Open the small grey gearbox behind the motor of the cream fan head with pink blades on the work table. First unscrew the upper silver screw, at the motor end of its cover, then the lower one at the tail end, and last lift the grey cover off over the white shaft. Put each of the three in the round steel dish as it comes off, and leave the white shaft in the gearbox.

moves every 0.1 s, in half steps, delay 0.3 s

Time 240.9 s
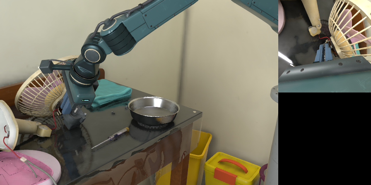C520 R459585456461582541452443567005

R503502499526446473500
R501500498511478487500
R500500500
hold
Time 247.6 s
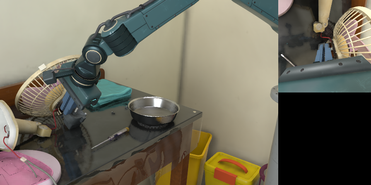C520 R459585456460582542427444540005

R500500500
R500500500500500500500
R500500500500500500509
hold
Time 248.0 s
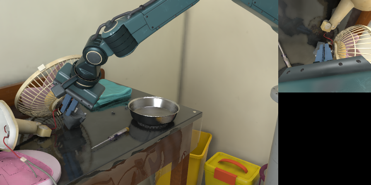C520 R459586456461582541415450518005

R500500500496508505500
R497498501482536518509
R496498503468564534509
R496496505463580540509
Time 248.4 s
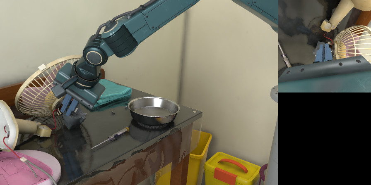C520 R459586456461582541416449520006

R497496505460582541509
R498498504468566534509
R501498503485532517500
R501500503
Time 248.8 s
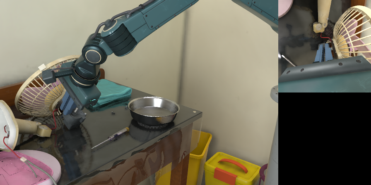C520 R458585456461582541455444569006

hold
hold
R500500500500500500490
R500500500502496496500
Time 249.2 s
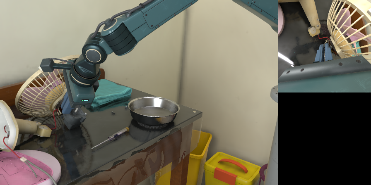C520 R459585456460582541469446578006

R501502498515468483500
R502504496531436468500
R503504495539420461500
R504504495541416457500
R504504497533432465500
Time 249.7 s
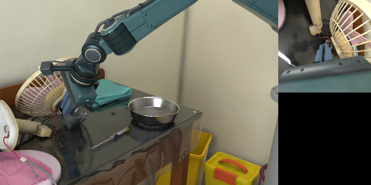C520 R459585456460582541441443556005

R501502498519462480500
hold
hold
hold
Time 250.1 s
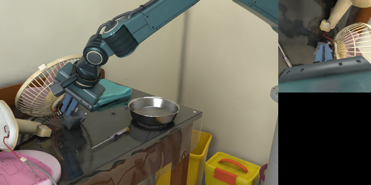C520 R459586456461582542415450518005

R500500500497500501509
R500500500496506503500
R497498501483534516500
R496498503469564532500
R497496505460580541509
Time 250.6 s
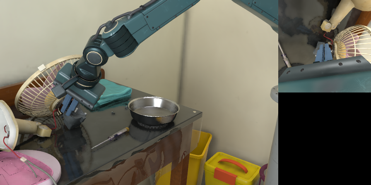C520 R459586456460582541415450518005

R497496505462582542509
R500498504467570535509
R499498502482536518500
R501500503495512506500
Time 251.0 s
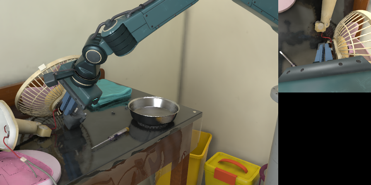C520 R459585456460582541446443562006

R499500502500502500500
hold
hold
R500500500500500500490
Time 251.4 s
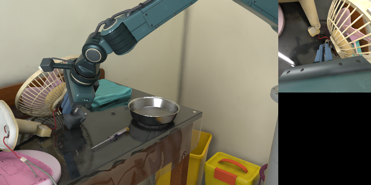C520 R459585457460582541470446579006

R500500500504494497500
R501502498517466484500
R502502496531436468500
R504504495538420458500
R504504495538418458500
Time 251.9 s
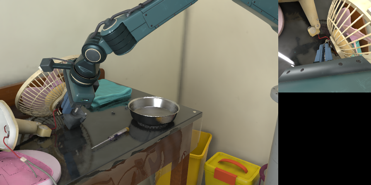C520 R459585456461582542466445576006

R504502497529438467500
R501502498514470485500
hold
hold
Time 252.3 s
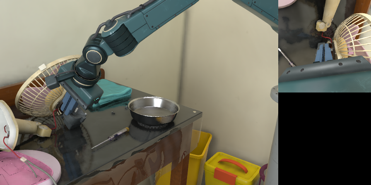C520 R459585456460582541420447529005

R500500500500500500509
R500500500496506503500
R499498502483534516500
R496498503468564534500
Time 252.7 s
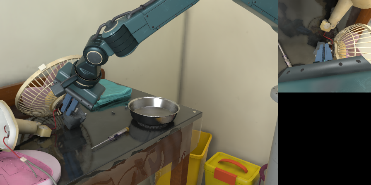C520 R459586456461582542417449521005

R497496505462580542500
R497496505460582541509
R498498504469564532509
R499498502486532515509
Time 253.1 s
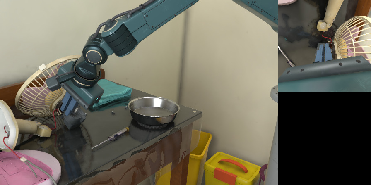C520 R459585456460582541436443552006

hold
hold
R502500501500500500490
R502500501504494497500
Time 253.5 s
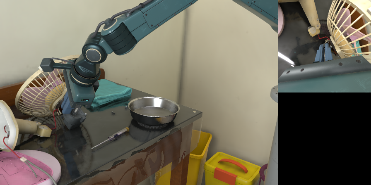C520 R459585457461582541471446579006

R501502498517468484500
R502502496531438468500
R502502496537422460500
R502502496537420460500
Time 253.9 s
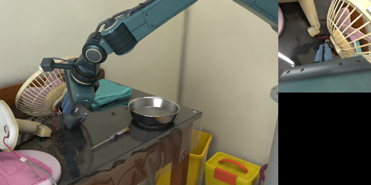C520 R459585457460582541467445577005

R502502496528438469500
R501500498514470485500
R499500497504492495500
hold
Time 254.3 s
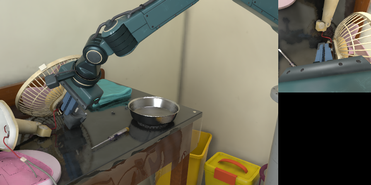C520 R459585456461582541420447528005

hold
R500500500500500500509
R500500500496506503500
R499498502483532516500
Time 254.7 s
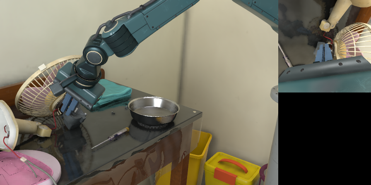C520 R459586456461582542418448524005

R498496504469562532509
R497496505463580540509
R497498505462582542509
R498498504471562533500
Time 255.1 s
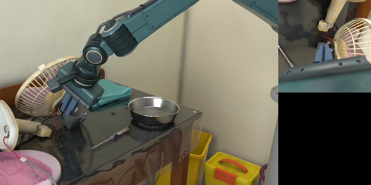C520 R459585456460582541432444547006

R500498504486530515509
R501500503
R501500503500502500500
R500500500
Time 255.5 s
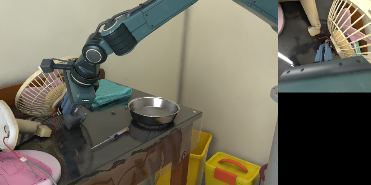C520 R459585457460582541472446579006

R500500500500500500490
hold
hold
R501500498510480489500
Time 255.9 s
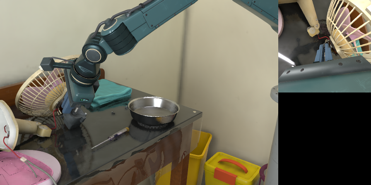C520 R459585457460582542472446580006

R502502496525448472500
R502502496536426462500
R504504497539418461500
R504502497533428465500
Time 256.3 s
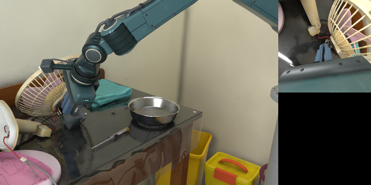C520 R459585456461582542455444569005

R501502498520456476500
R501500498
hold
hold
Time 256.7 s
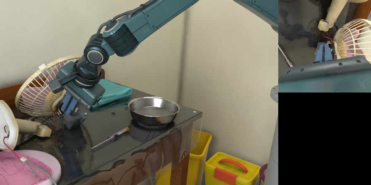C520 R459585456461582541418448526005

R500500500500500500509
R500500500498506504500
R497498501485532517500
R496498503469562532509
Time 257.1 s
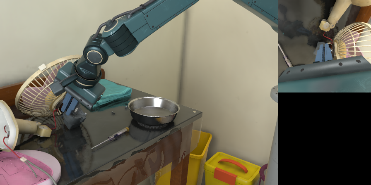C520 R459585456461582541418448525005

R496496505461578539509
R497496505460582541509
R498498504471564533509
R501500503486530515500
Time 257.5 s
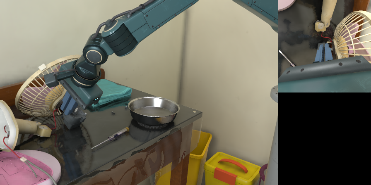C520 R459585456461582541451443566006

hold
hold
R500500500500500500490
hold
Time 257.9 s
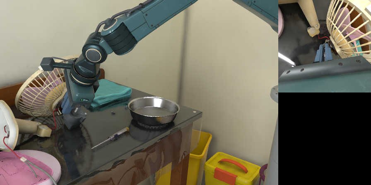C520 R459585457460582541472447580006

R500500500504496497500
R501502498517468484500
R502502496531438468500
R503504495538420458500
R504504495538418458500
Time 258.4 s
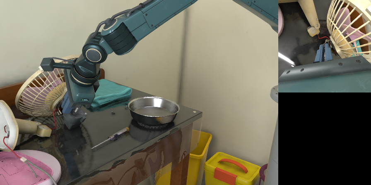C520 R459585456460582542457443570005

R504504497532434466500
R501502498518464482500
hold
hold
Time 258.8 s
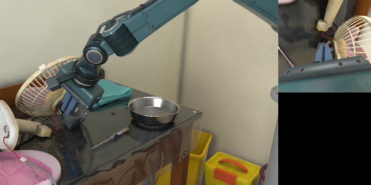C520 R459585456460582542418448523005

hold
hold
R501500498500500500509
R500500500496504503500
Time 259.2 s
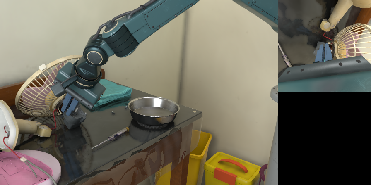C520 R459586456461582542417449521005

R497498501483532516500
R496498503469562532509
R496496505463578540509
R497496505462582542509
R499498506468568534509
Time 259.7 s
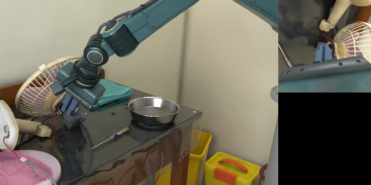C520 R459585456461582541425445538006

R498498504482536518509
R501500503
hold
hold
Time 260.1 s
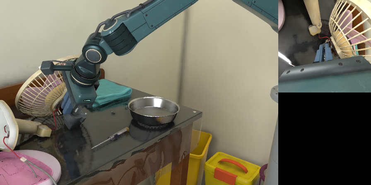C520 R459585457460582541470446579006

hold
R500500500500500500490
R500500500504494497500
R501502498517466484500
R502504496532436466500
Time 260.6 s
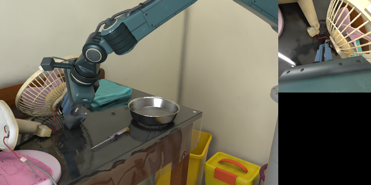C520 R459585457460582541472446580006

R503504495538420458500
R503504495539418457500
R503502495533430465500
R502502496518462482500
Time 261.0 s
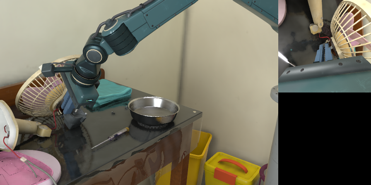C520 R459585456461582542442443558005

hold
hold
R500500500500500500509
R500500500496506503500
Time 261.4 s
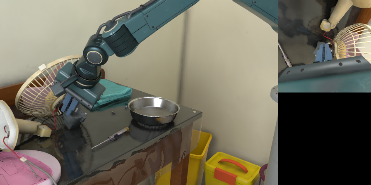C520 R460586456461582542416449520005

R497498501483534516500
R496498503469564532500
R497496505462580542500
R497496505459584543500
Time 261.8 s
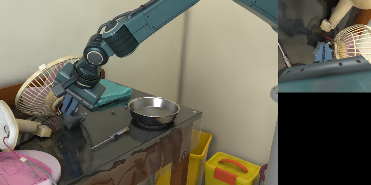C520 R459585456461582542421447530005

R499498506467570535500
R500498504482538518500
R501500503495512506509
R502500501500502500509
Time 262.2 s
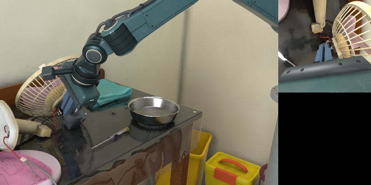C520 R459585456461582541461445574005

R500500500500500500509
R500500500
R500500500500500500509
hold
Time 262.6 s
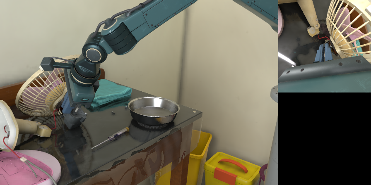C520 R459585457461582542472446580006

hold
R500500500500500500490
R500500500504494497500
R501502498517466484500
R502504496531436468500
R503504495538420458500
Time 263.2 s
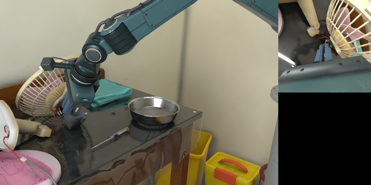C520 R459585457461582541472446579006

R503504495541416457500
R502504496533430465500
R501502498519462480500
R501500498505488494500
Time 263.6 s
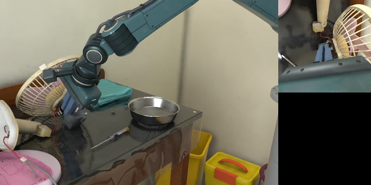C520 R459585456461582542425445537005

hold
hold
R500500500
R500500500498500499509
